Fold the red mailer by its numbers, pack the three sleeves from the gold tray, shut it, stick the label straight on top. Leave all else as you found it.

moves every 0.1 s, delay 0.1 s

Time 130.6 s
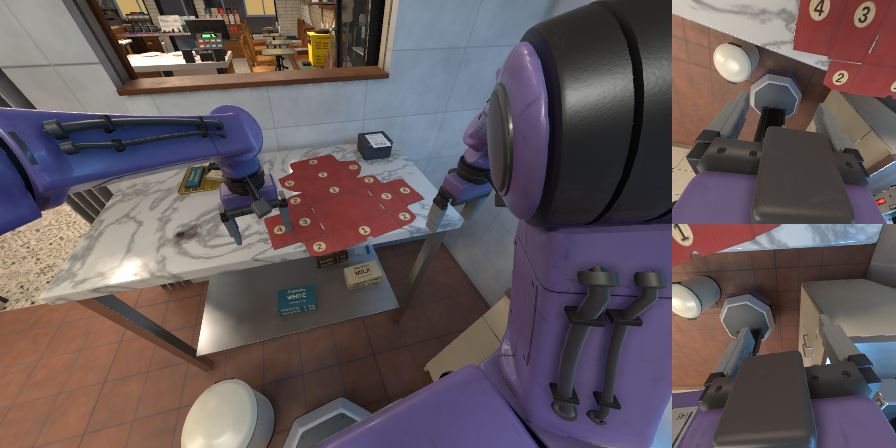C546 R572593345500600500593500537094e536506276 L464590334500600500593500537094e442513255 E479546

hold
R500498500 L500498500
R500492500e500492500 L500492500e500492500
R500484500e500484500 L500484500e500484500
R500474500e500475499 L500474500e500475500
R500466499e500471498 L500467499e500470499
R500464499e500469498 L500465499e500469499
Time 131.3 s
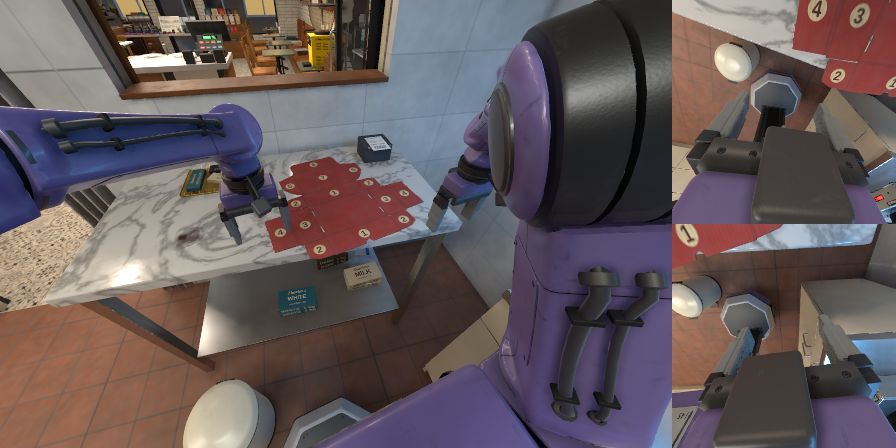C546 R572592345500600500593500537094e536506276 L464589334500600500593500537094e442513255 E479546

R500466500e500469499 L500466499e500469499
R500467500e500469499 L500467500e500469500
R500469500e500469500 L500469500e500469500
R500469500e500469500 L500469501e500469500
R500470500e500469500 L500470500e500469500
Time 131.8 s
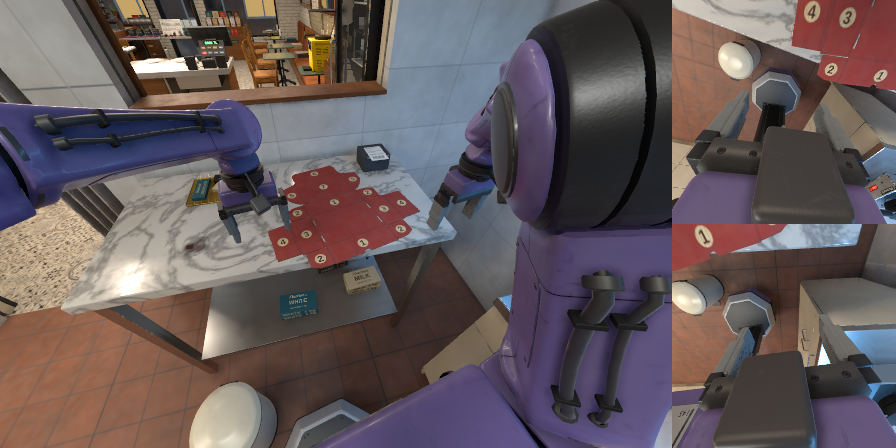C546 R572591345500600500593500537094e536507276 L464588333500600500593500537094e442514255 E479546

R500469500e500469500 L500469500e500469500
R500470500e500469500 L500470500e500469500
R500474500e500470502 L500473500e500470501
R500481500e500475503 L500481500e500475501
hold
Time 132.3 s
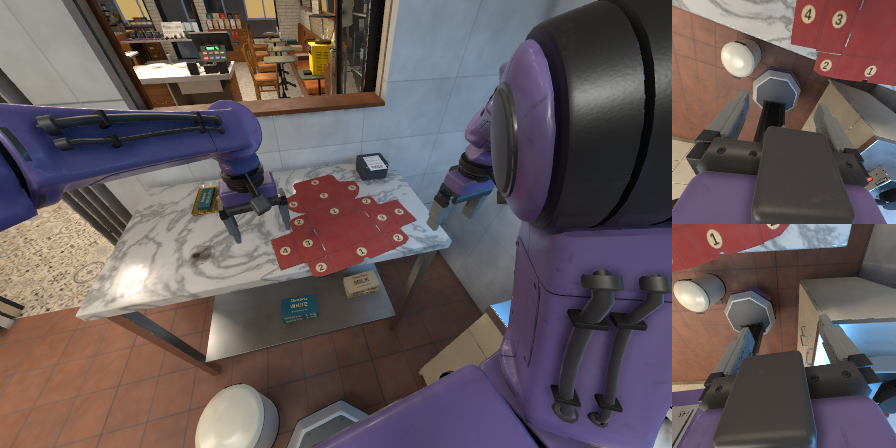C546 R572592346500600500593500537094e536506276 L464589334500600500593500537094e442513255 E479546

hold
hold
hold
hold
E507503
E528512
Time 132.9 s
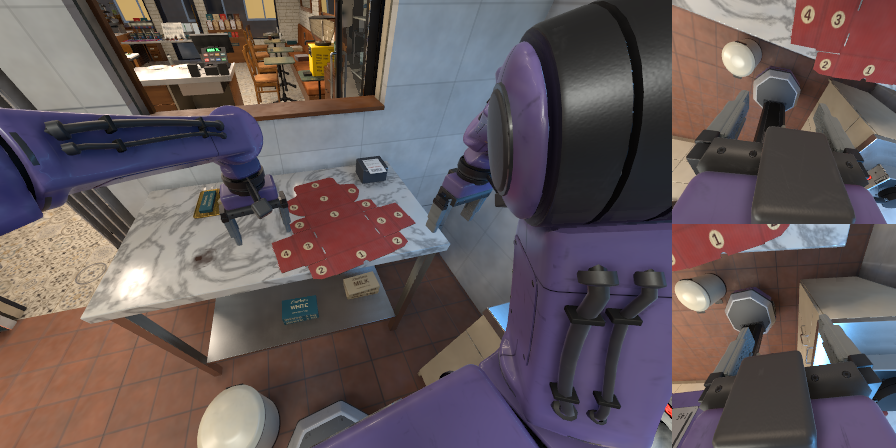C546 R572593345500600500593500536094e536506276 L465590334500600500593500536094e443513256 E479546

E557525
E579534
E581535
E559526
hold
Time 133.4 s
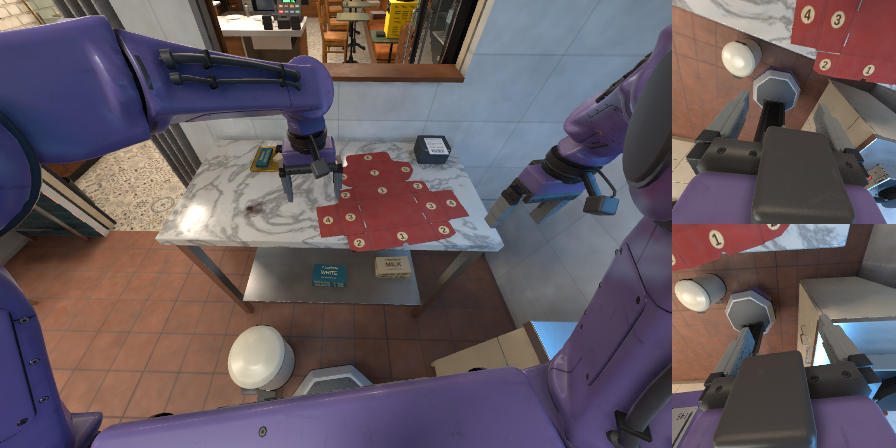C554 R607590319500600500600500503094e550503266 L501587344500600500600500503094e455511277 E498554

hold
hold
hold
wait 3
B500500494
B501500482
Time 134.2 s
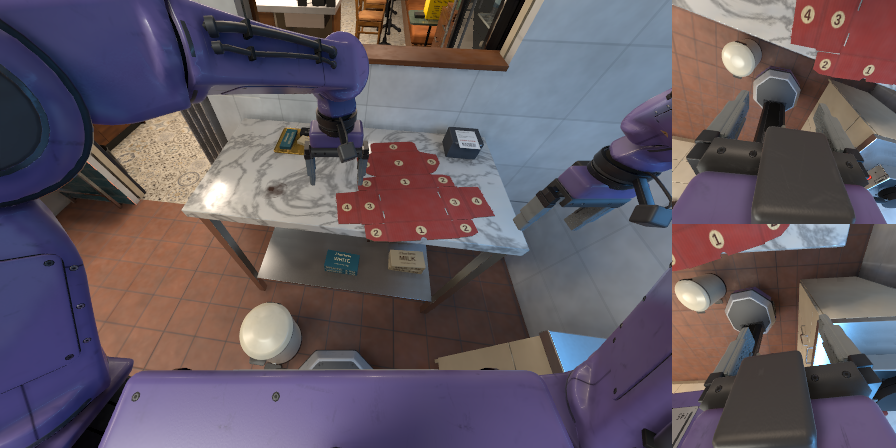C555 R609590316500600500600500501094e551503265 L504587344500600500600500501094e456510279 E500555

B503500466
R502500499 L502499500 B504500451
L503500500 B505500439
L503500500 B505500430
R501500498 B506500423
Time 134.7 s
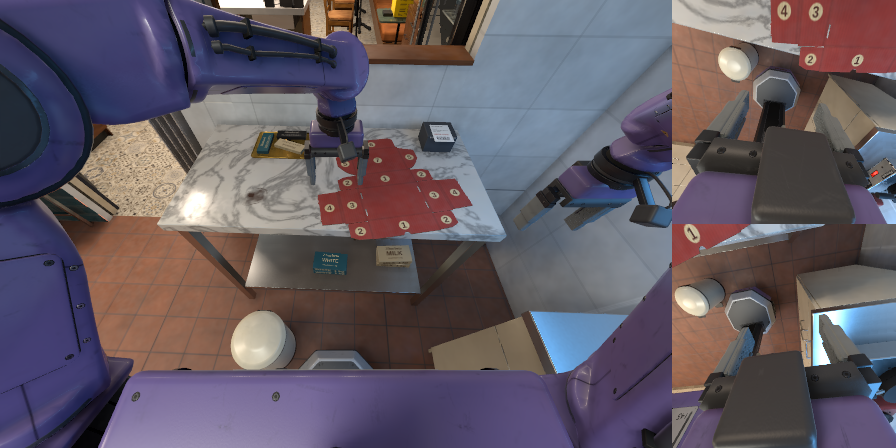C555 R609590316500600500600500501094e552503264 L504587344500600500600500501094e457510280 E500555

B506500420
B506500419
B506500422
B506500427
B505500435
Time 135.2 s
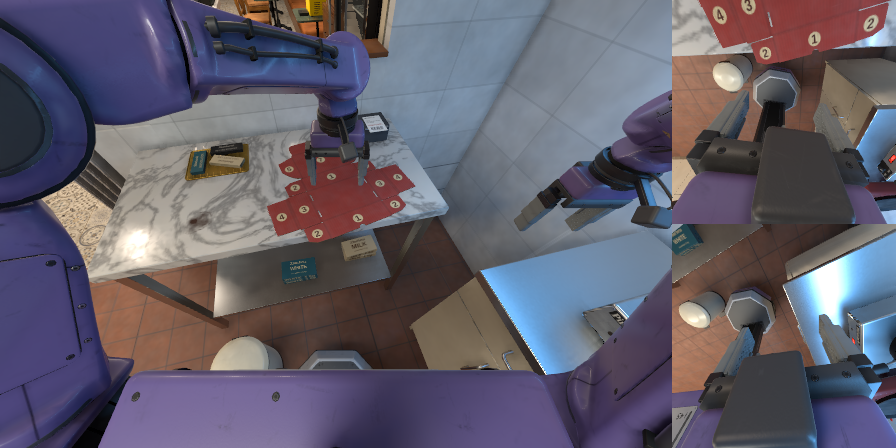C555 R609590316500600500600500501094e552503264 L505587344500600500600500501094e457510280 E500555

B504500446
R499499500 B503500460
B502500475
R498499501 L498500500 B502500491
L497500500 B510500507
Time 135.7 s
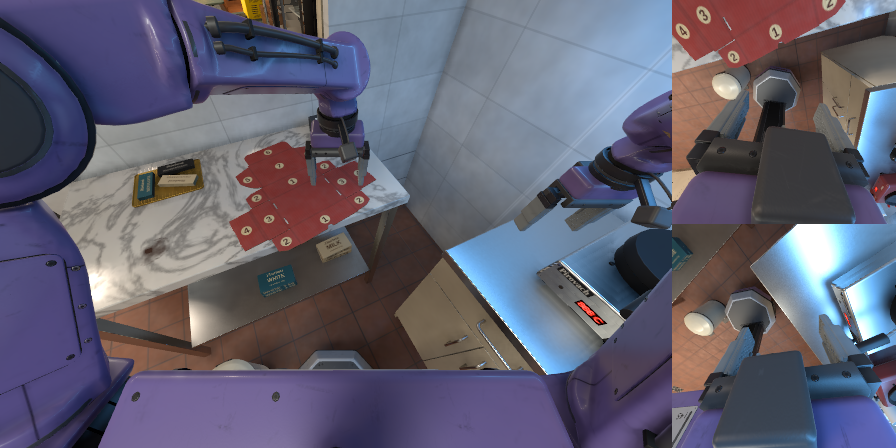C555 R609590316500600500600500501094e550503265 L505587344500600500600500501094e456510279 E500555

R498500502 B525500522
B542501534
R498502509 L497503508 B554502543
B559503548
R498501505 B559502547
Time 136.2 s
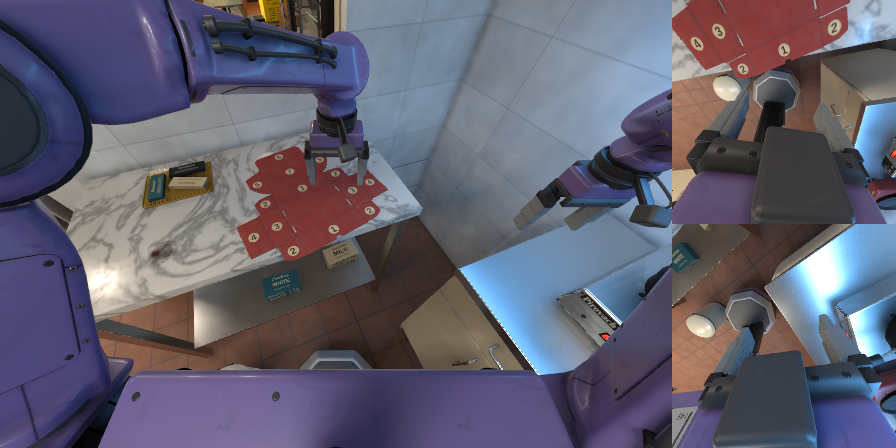C555 R609590316500600500600500501094e549503269 L504587344500600500600500501094e454510281 E500555

L498499498 B553502541
B541501533
B524501521
L501498495
R502499494 L503497495
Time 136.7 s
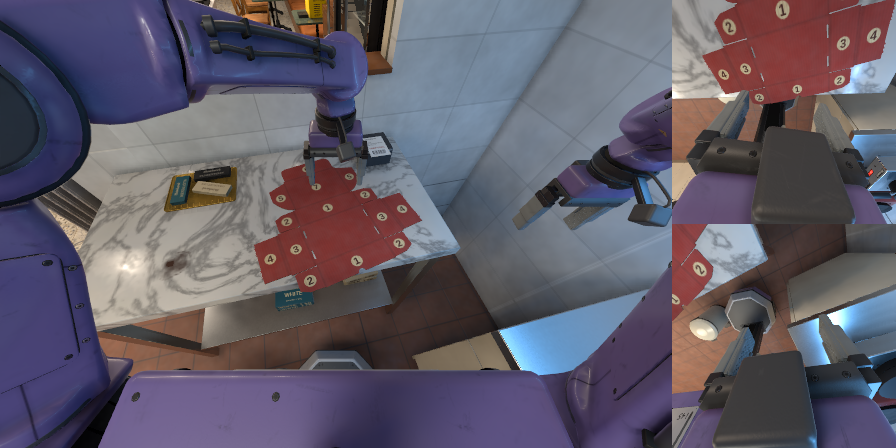C555 R609590316500600499600500501094e551503263 L504587343500600499600500501094e456510277 E500555

hold
R501499497
hold
hold
R491505502500492500460 L497511501501496494460
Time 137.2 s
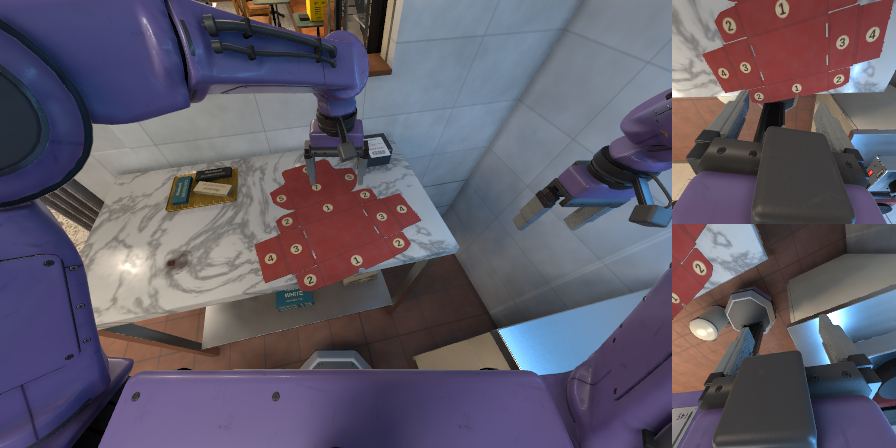C555 R609590316500600500600500501094e551503264 L504587344500600500600500501094e456510278 E500555

R483508500500484500460 L496521498503493487460
R476512500499477501460 L493531498504489482460
R471513502499474500460 L491535499505488479460
R469514504499473500463 L489537502505487478460
R470515504499473500500 L491538502505487477477
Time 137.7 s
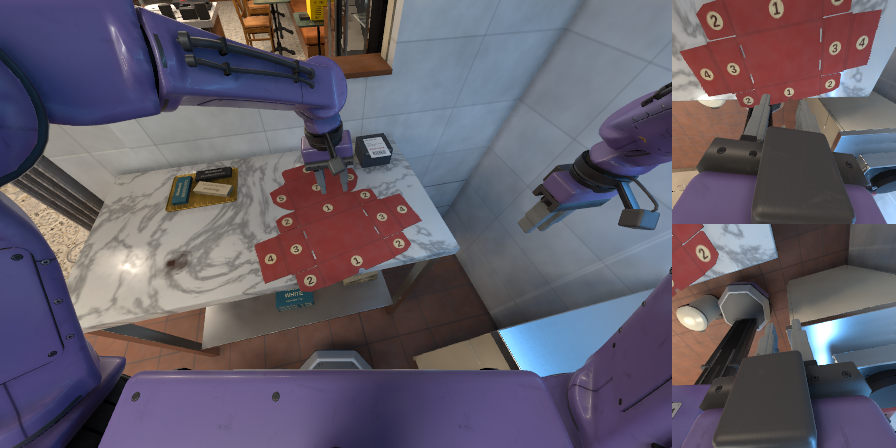C555 R602593317500600499597500522000e549503263 L502596344517598505598483510012e446509279 E500555

R471515503499473501500e495500495 L493537501504487477500
R472515502499473501500e495500496 L494537500504487478500
R472515502499473501500e499499496 L495536500505487478500
R471515503499473501500e508495493 L496536502505487478500
R470515503499472501500e511495493 L499535503505487478500
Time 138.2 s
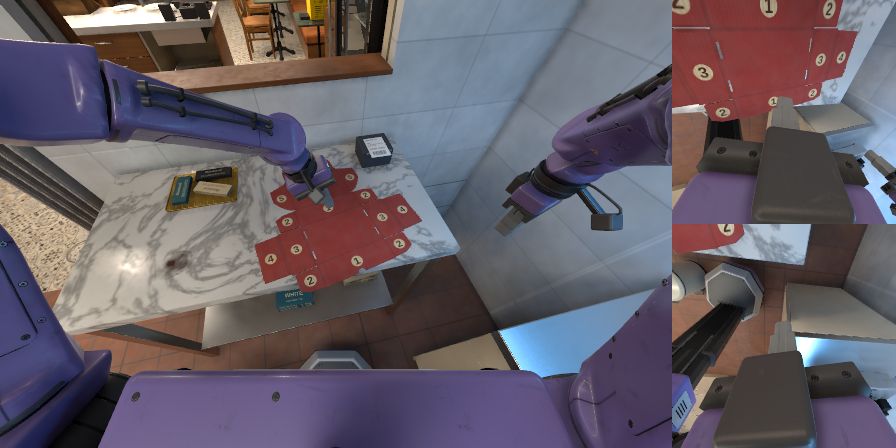C555 R591599318500600498584501555000e548502261 L500610344543589515586455524000e431513283 E500555

R470515503499472501500 L504534505504488479500
R471515503499472501500 L511537507503491484500
R471515503499473501500 L519541511
R471515503499473501500 L528543514
R471515504499473501500 L536542517
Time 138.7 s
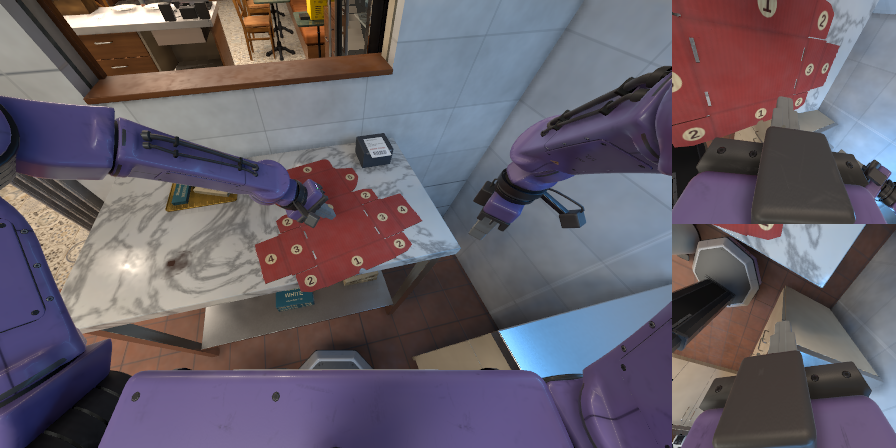C555 R579605319500600496556503583000e551501260 L504625347559577525570436531000e424527294 E500555

R472515503499473501500 L541540518501499500500
R471515503499473501500 L542537518
R471514503499473501500e511499505 L532527513
R470514503500473501500
R470514503500473501500
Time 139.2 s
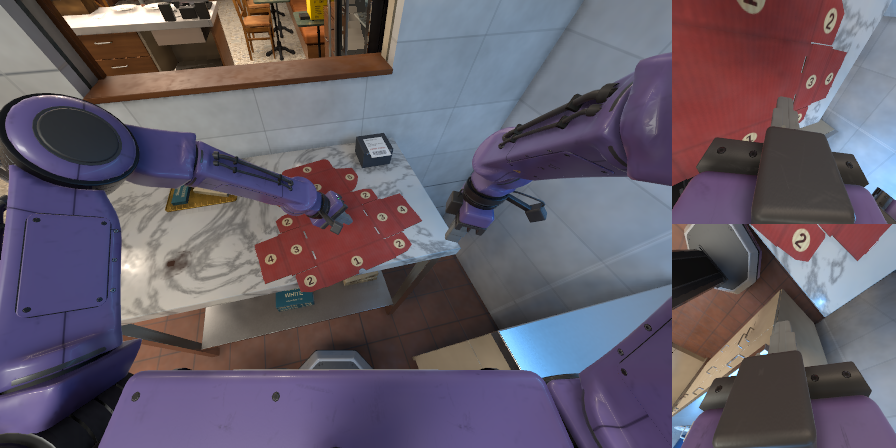C555 R569610320501600495528505596000e553501261 L516638353559577526570436532000e436537303 E500555

R470515503500472501500
R471515502499472501500
R471515502499472501500
R473517502499473501500
R473518501499473501500
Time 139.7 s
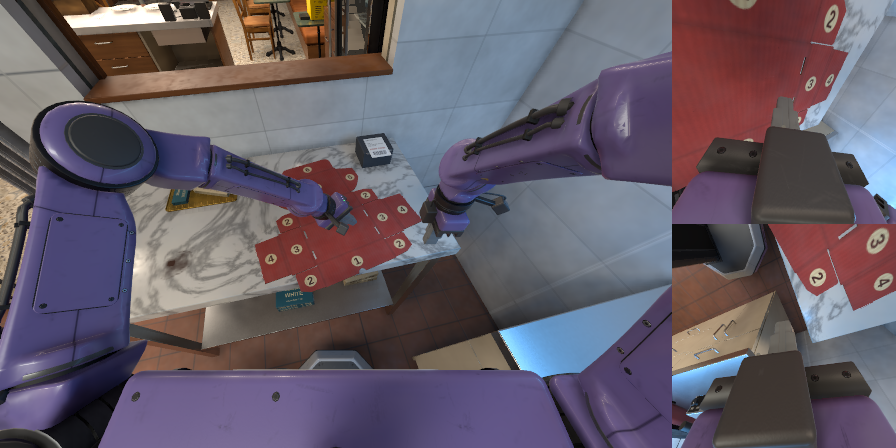C555 R559616321502600494492506599000e554502265 L518638353559577526570436531000e437538303 E500555

R474519500499473501500
R474521499499475501500
R471528498500481500500
R467537495
R466546492500495500500e485520529
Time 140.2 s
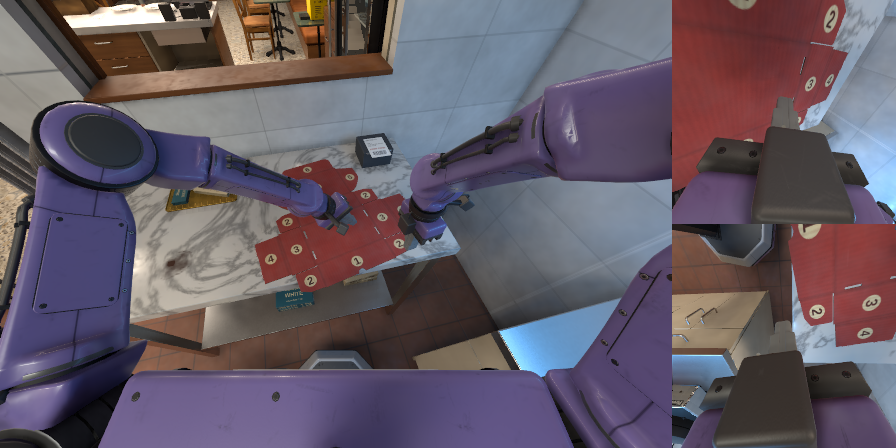C555 R549624321503600494461507592000e552506272 L518638353559577526570436531000e437538303 E500555

R468549490e489522532
R477538492e496518526
R486523495
hold
hold
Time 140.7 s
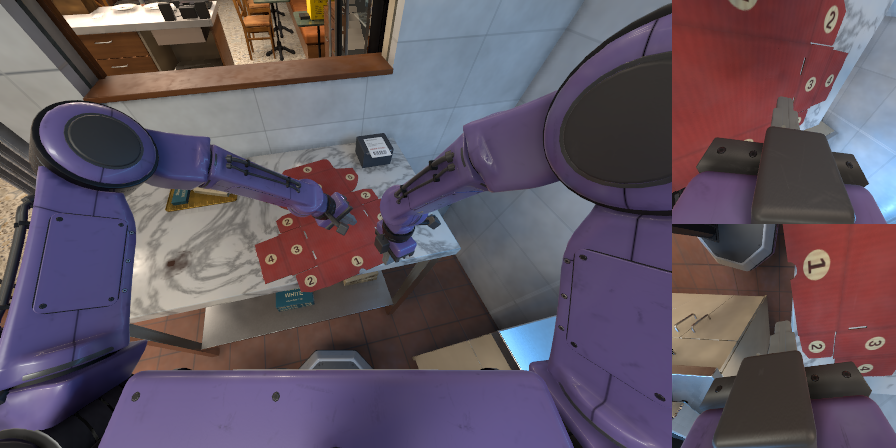C555 R539638318504600494459507591000e549512280 L518638353559577526570436531000e437538303 E500555

hold
hold
R507509503 L504509501
R513518506 L509518503
R517525508 L512525503
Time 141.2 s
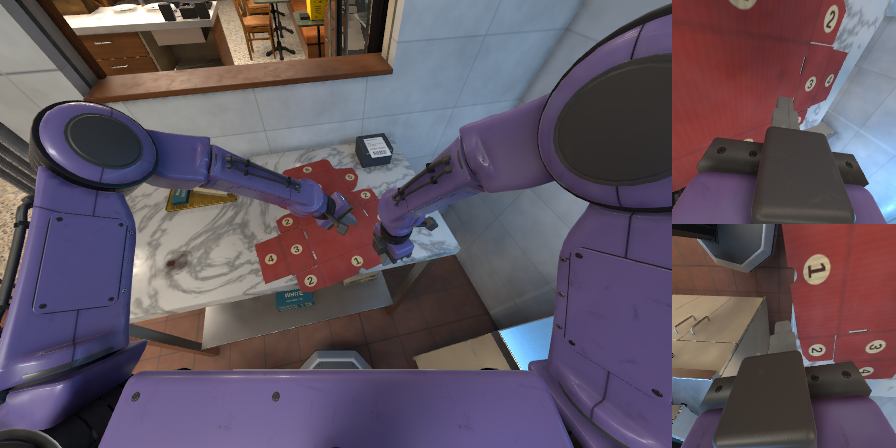C555 R540640319503600494459507591000e550513282 L518640354559577526570436531000e438539304 E500555

R517527508 L512526503
R513524506 L508522502
R507519503 L504517501
R503511501 L501510500
hold
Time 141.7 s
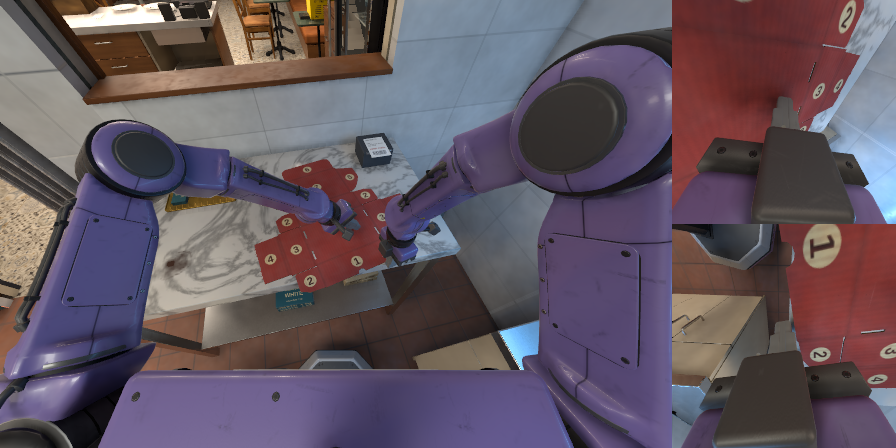C555 R544649321503600494459507591000e551518289 L521647355559576526570436531000e440546307 E500555

L500505499
hold
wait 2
R499500503 L500505499
R498500506 L500506499
R497500509
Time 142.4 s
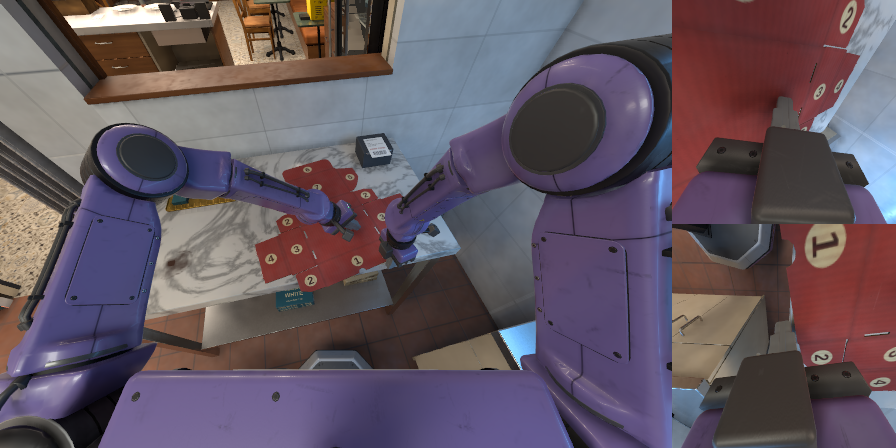C555 R544649322503600494459507591000e551519289 L521647355559576527569435531000e440546307 E500555

R497500509500500501500
R497500508
hold
R498498506
R498495505
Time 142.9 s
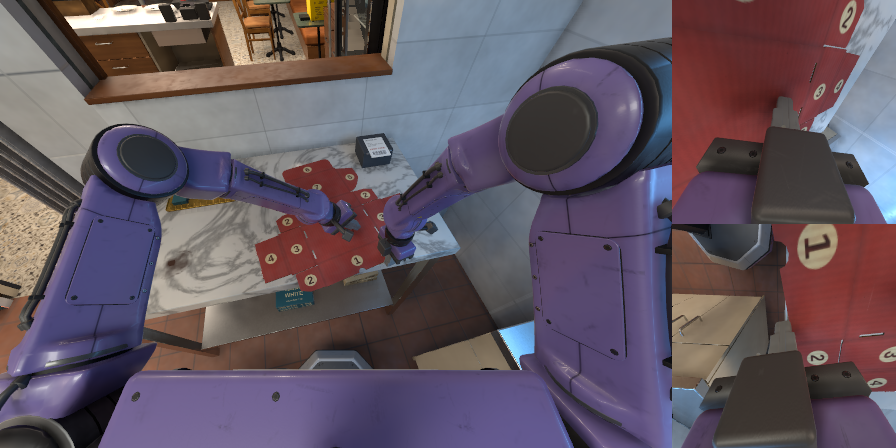C555 R544649323503600493459507591000e551520291 L521647356559576527569435531000e440546308 E500555

R498491506
R498488506
R498486506
R497485507503500501500
R497483508504500502500
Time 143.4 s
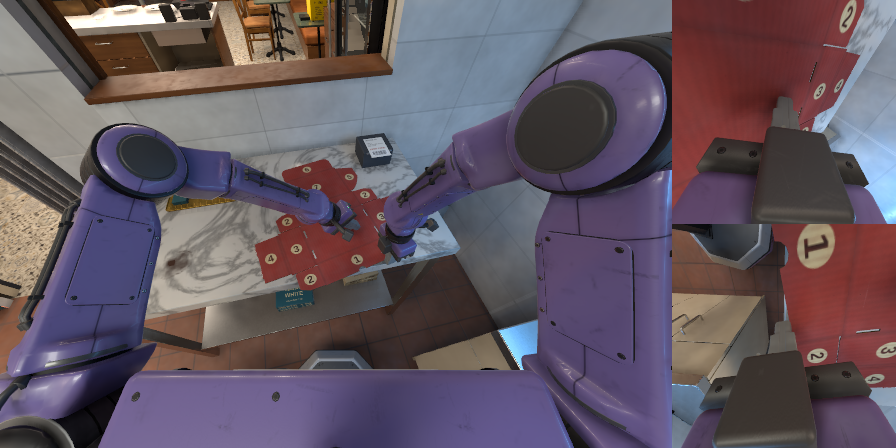C555 R544646324503600493459508591000e552517288 L521647355559576527569435531000e440546308 E500555

R496480510506500503500
R494477514508501505500
R492475519509501508500
R488476526507501511500
R485479533504500513500
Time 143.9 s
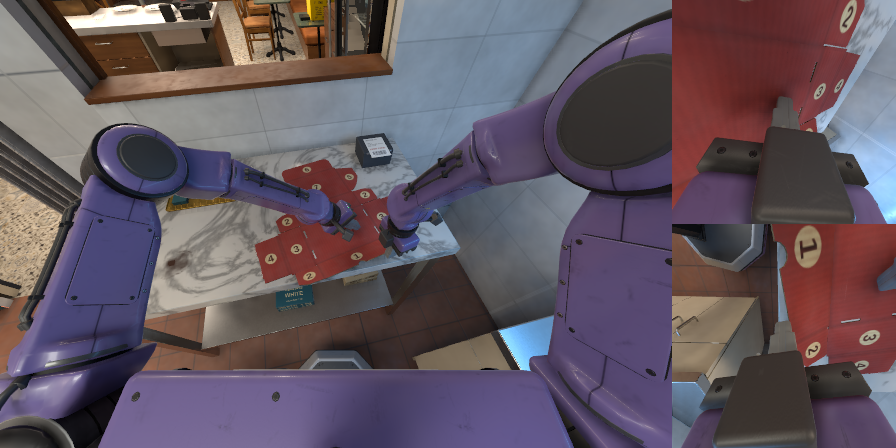C555 R542639327498600500459499591000e557512284 L521647356559576527569435531000e440546308 E500555

R481485540501500513500e526507512
R480493544499500511500
R483499536501500508500
R490501522505501506500
R503497498511501507500
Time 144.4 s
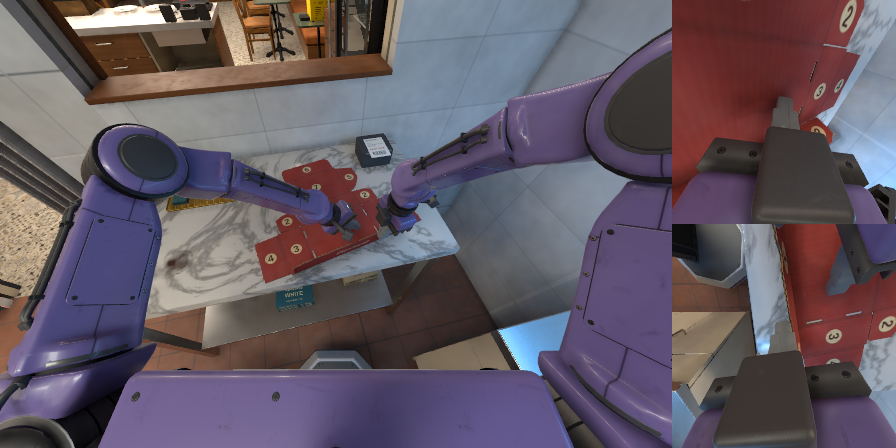C555 R536634339485599501459493591000e564515288 L521648355559576527569435531000e440546307 E500555

R511494479517502508500
R510489475521502510500
R505486479522502510500
R499489488517501508500
R498493494
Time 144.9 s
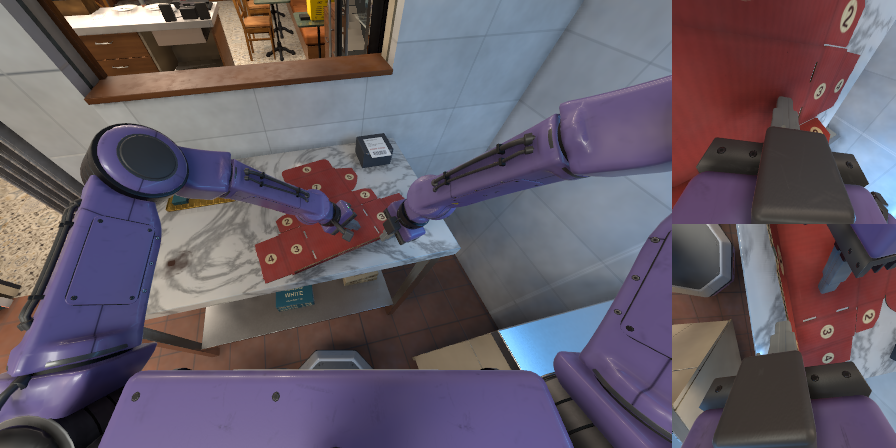C555 R538630333474593525464466587000e575509279 L521648355559576527569435531000e440546308 E500555

hold
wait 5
R501501502
hold
hold
hold
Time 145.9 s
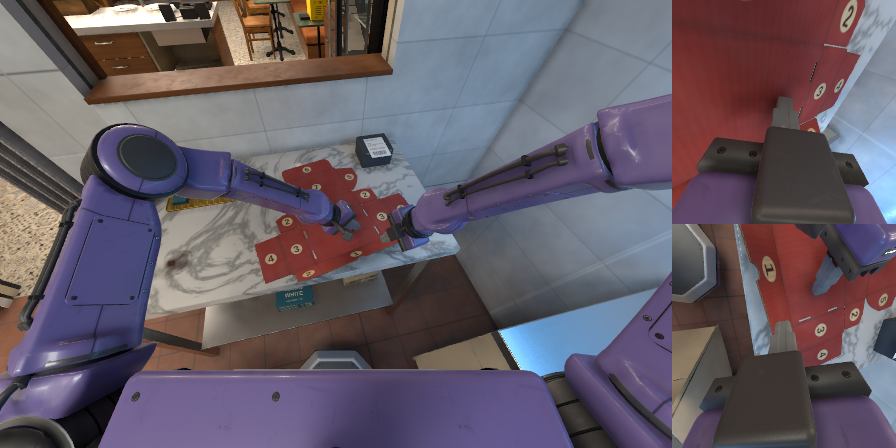C555 R538629332472592529464462586000e577509278 L521648355559576527569435531000e440546307 E500555

R500501501500500500540
R500501501500500500540
R500501501500500500540
R501501501500500500540
R501501501500500500533
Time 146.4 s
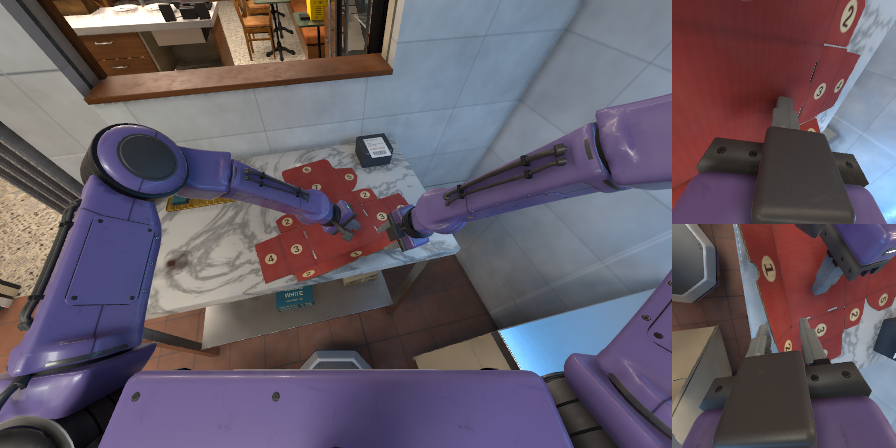C555 R538630332472592529464462586072e577509278 L521648355559576527569435531000e440546307 E500555

hold
R500502501
R495509501501499500500
R490517502502498501500
R486523503503498501500
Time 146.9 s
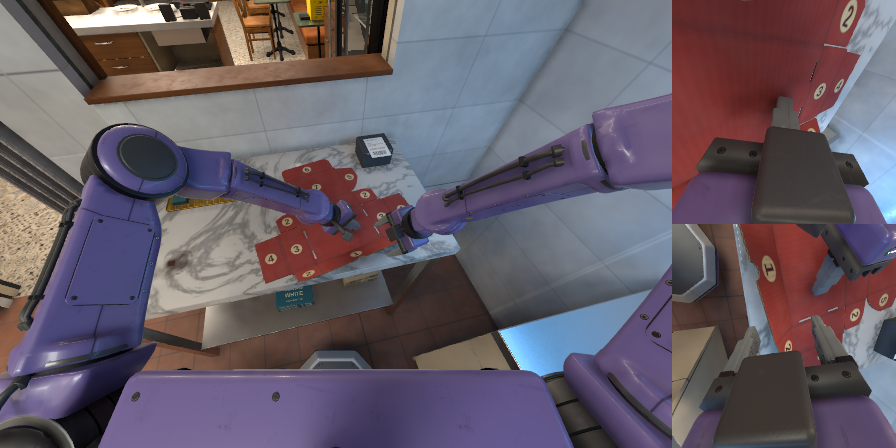C555 R537631332472591529464462585075e577510280 L521648355559576527569435531000e440546307 E500555

R484525503503497501500
R488520502
hold
hold
hold
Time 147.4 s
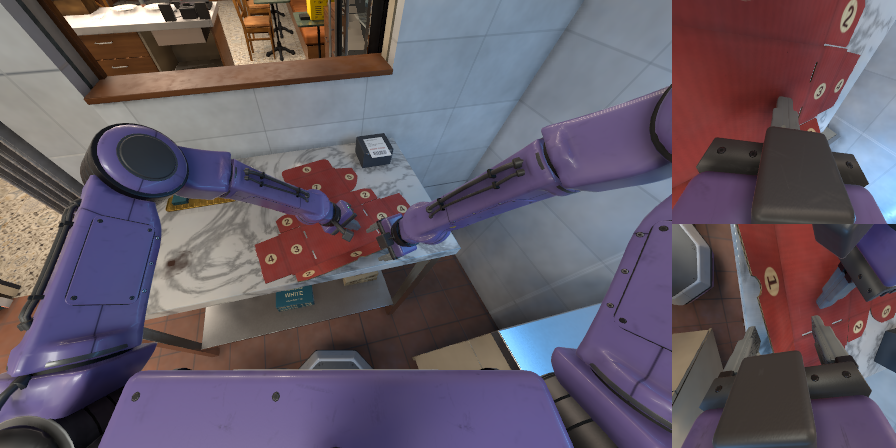C555 R533638332470590531462459583075e574514286 L521648355559576527569435531000e440546307 E500555

hold
R500499503500500500460
R499498504500500500460
R499497506500500500460
R498497506500500500463
hold
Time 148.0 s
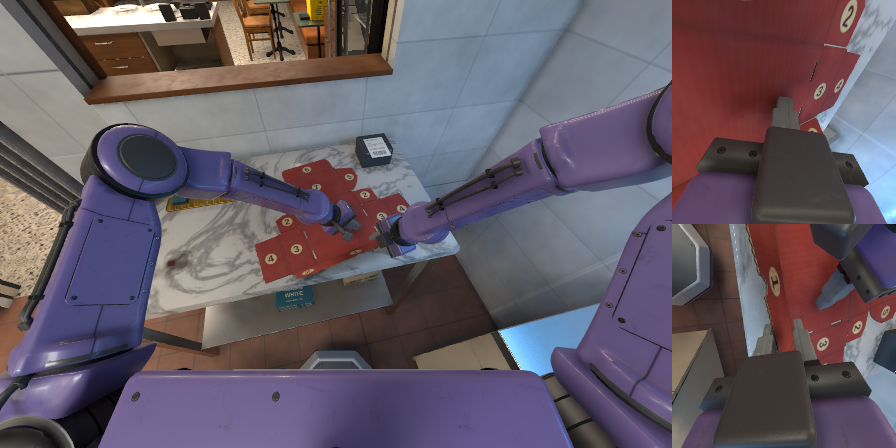C555 R533637334470590531462459583003e574514286 L521648355559576527569435531000e440546307 E500555

hold
hold
hold
L492488500499501501500
R500501501499500500500 L483473501500502501500
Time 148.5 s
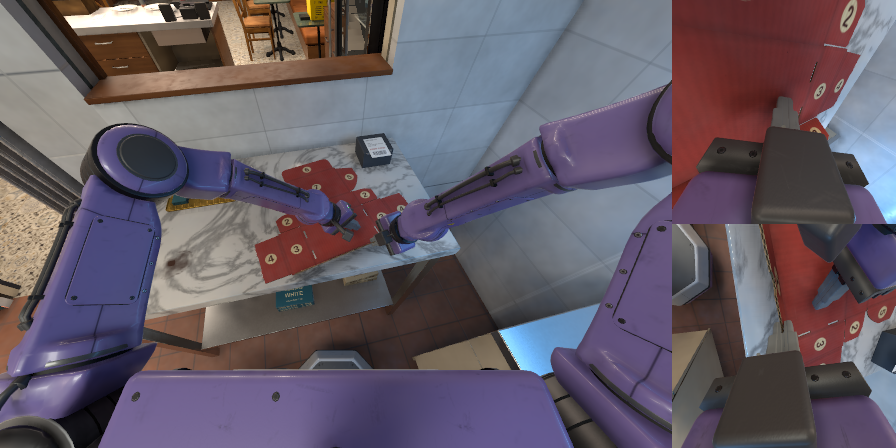C555 R532637334470590531462459583002e574514285 L521647355559576527570435531000e440546307 E500555

R499501500496502499500 L477469502501506503500
R497501497493503497500 L475473503503509504500
R495500495490504496500 L477484502504513505500
R495500494489504495500 L478491504505514505500
R495500494488504495500 L478495505505514505500
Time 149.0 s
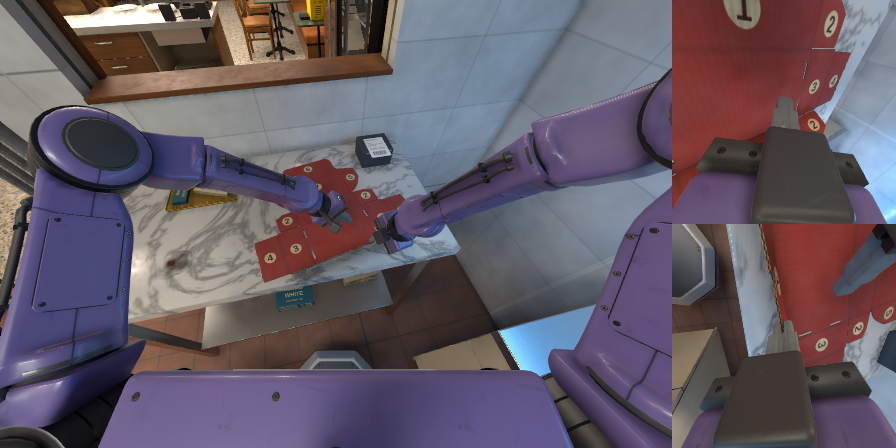C555 R531637333475594524464467587003e569513284 L512638356558578523576438519000e433539303 E500555

R495500494488504495500 L477497507506514506500
R495501493487505495500 L476499508506514506500
R495501493487505495500 L476500509506515506500
R496501493487505496500 L476500509505515506500
R496501493487504496500 L476501510505515505500
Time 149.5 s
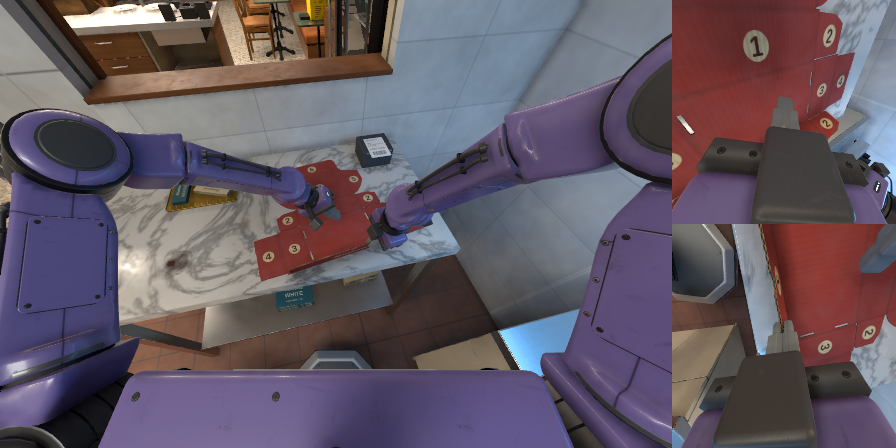C555 R530636331481597513467481592003e561512284 L504638358556581518582443501000e427541303 E500555

R496501494487504496500e482505503 L476500511506514505500
R495501494487504496500 L477501511506514505500
R495501493487504496500 L477500511506514505500
R495501493486505496500 L478501511506515505500
R496501493486504496500 L478500513506515505500
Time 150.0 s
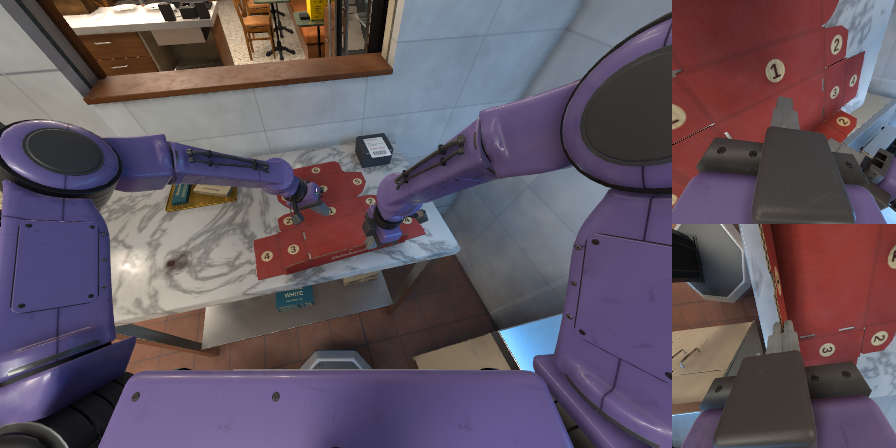C555 R528636329486599500471496596003e555513284 L495638362554583514584449482000e421543302 E500555

R496501493487504497500 L478500513506515505500
R496501493490504498500 L479500514506514505500e490512501
R497501491494504499500 L479501514506514505500
R497501490496505499500 L480500514507514505500
R497501489498505500500 L480501514507514505500
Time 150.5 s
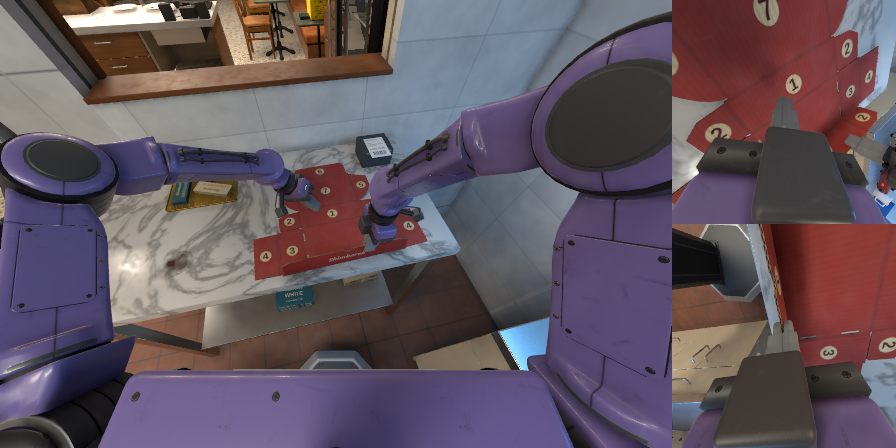C555 R527636327488599490477507597003e553515285 L487638367551585511582456462000e418548303 E500555

R497501489498505500500 L481500515507514505500
R498501489499504500500 L481500516506514505500
R498501490499504500500 L481501517506515505500
R498501490499504500500 L482500517506515504500
R497501490499505500500 L483501517507515504500
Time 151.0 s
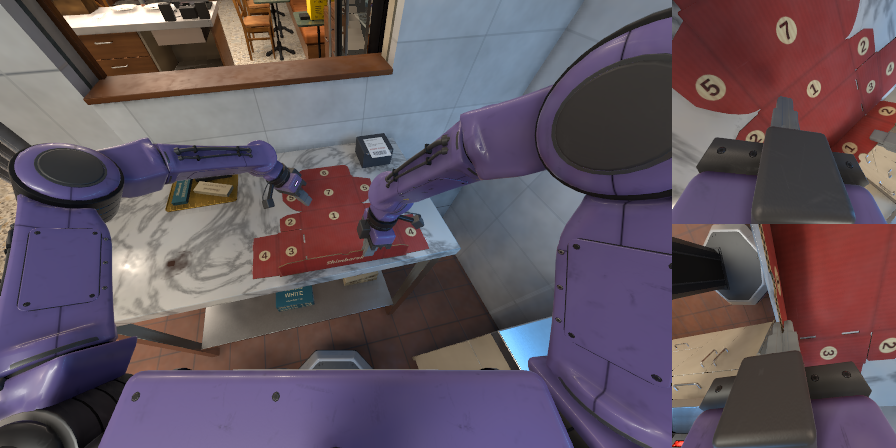C555 R526636323488599491482507598003e552513283 L480638373547588509575465444000e417552304 E500555

R497501489498505500500 L483500517507514504500
R497501489498505500500 L484500518507514504500
R497501489498504500500 L484500518507514504500
R497501490499504500500 L485501519507514504500
R497501490499504500500 L485500519507514504500
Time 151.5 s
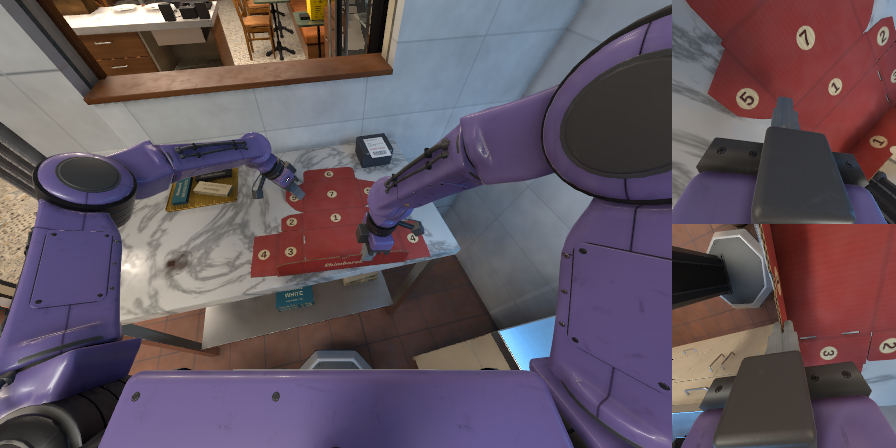C555 R524636320487599491488508599003e551512281 L474638380545589508565474428000e418556305 E500555

R497501489499504500500 L485501520507514504500
R497501490499504500500 L487502519507514504500
R498501492 L491515514505510503500
R499501495499502500500 L495527509
L498534503
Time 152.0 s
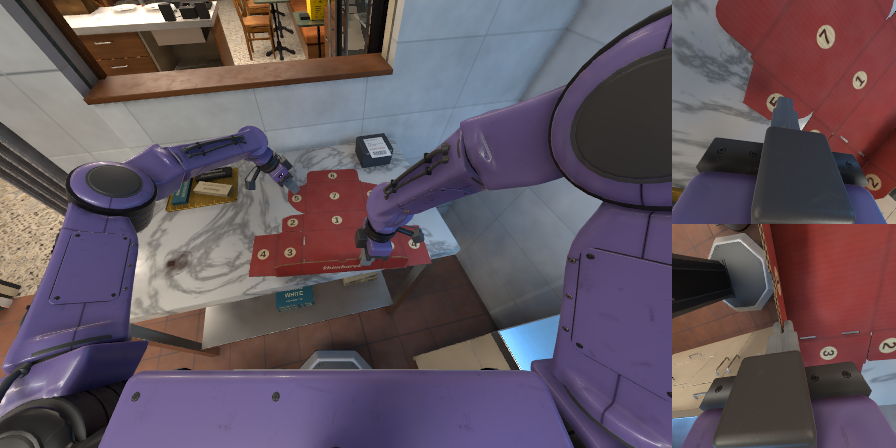C555 R524636317487599492492507599003e551511280 L469641386542591508553482417000e422563307 E500555

L499531501
L499521500
hold
L500509500
hold
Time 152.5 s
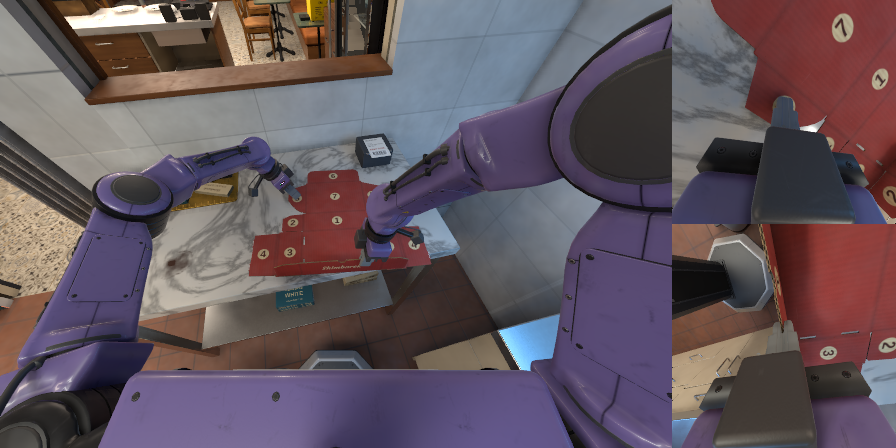C555 R523636317486599493493506600003e550511281 L469648387542590508553483417000e423567309 E500555

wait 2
R500483503497500500500
R500466507e503487480
R500450513496500500500
R499444519
R498445527497500500500
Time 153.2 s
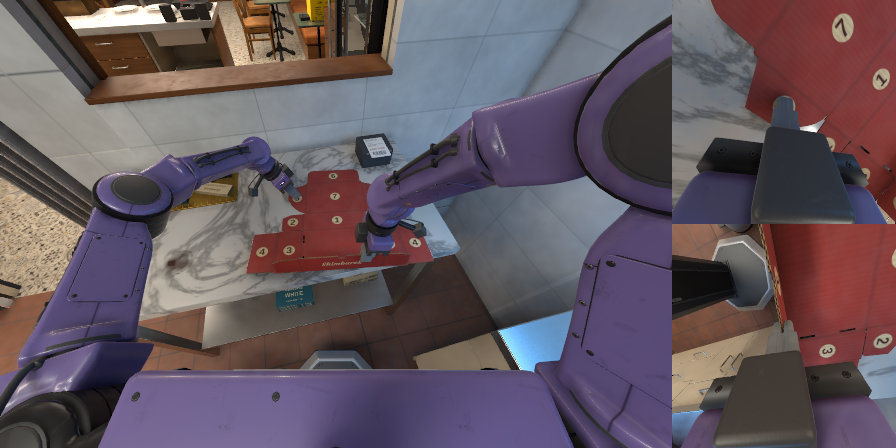C555 R523626319487599490493509599003e552507275 L469647387542590509553483417000e423567309 E500555

R498447534
R497452542498501500500
R496456549499501500500
R495462556 L500509500499501500500
R494469561501501501500e498516525
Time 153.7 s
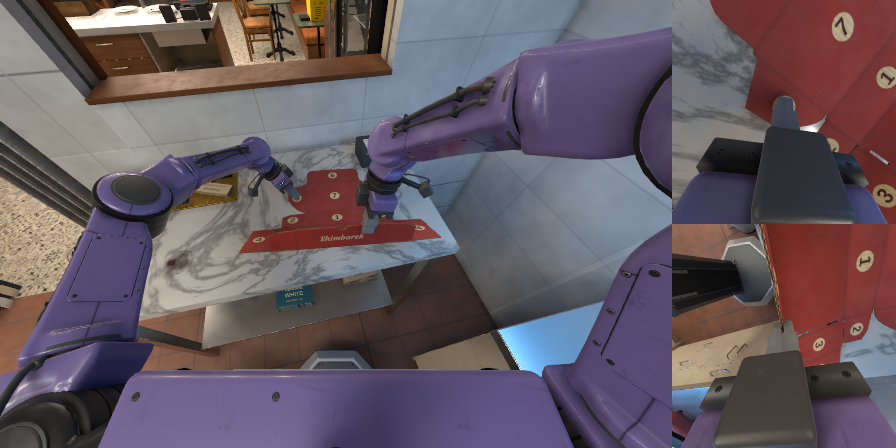C555 R523607330488598484492515599003e554507276 L469647388542590509553484417000e423567309 E500555

R493477565501501501500 L499509499
R493484566
R492492567500502500500
R493500567
R493508567500502500500
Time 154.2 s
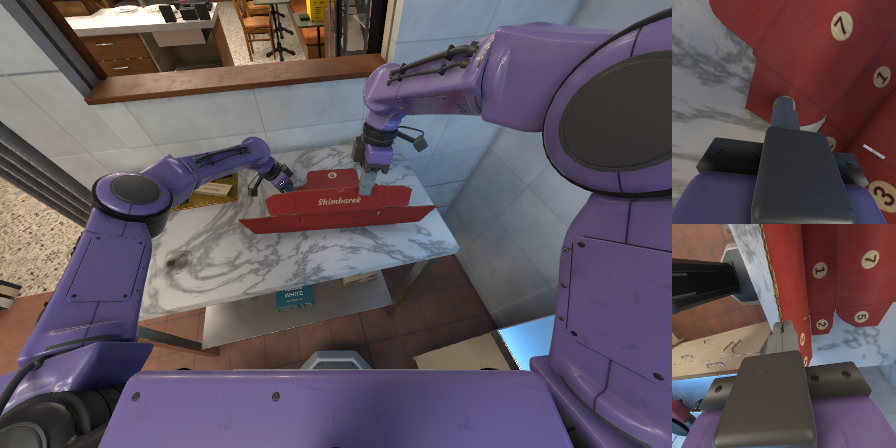C555 R521599352488598482492517598003e553518290 L469647387542590509553484417000e422567309 E500555

R494514563
R494514548
hold
hold
R498507506 L500509500
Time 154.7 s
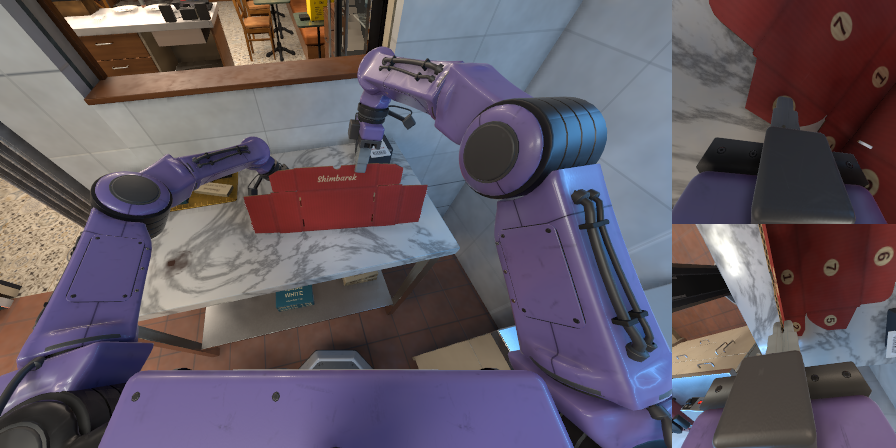C555 R519601370488598482492517598003e551534302 L469647387542590509553483417000e422567309 E500555

hold
hold
hold
L492497498498498500500
R498505500 L484486496496495499500
R499500485502502500500 L477481493493489498500
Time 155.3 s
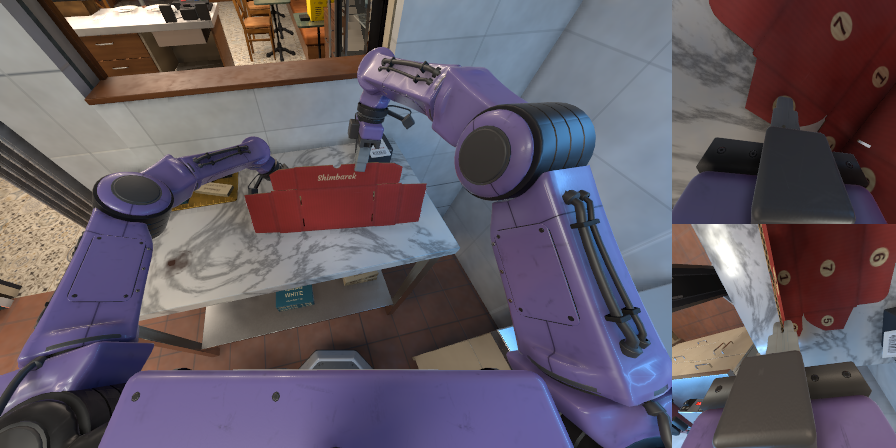C555 R520601370488598482492517598003e551534301 L469647387542590508553483417000e422566308 E500555

R501495464505501501500 L473478491491483496500
R501493447507501501500e501435449 L472482490490480495500
R502495438508501501500e500437442 L470485491489477494500
R500503437509501500500 L468488494488477494500
R500511440509500500500 L466491496487476494500
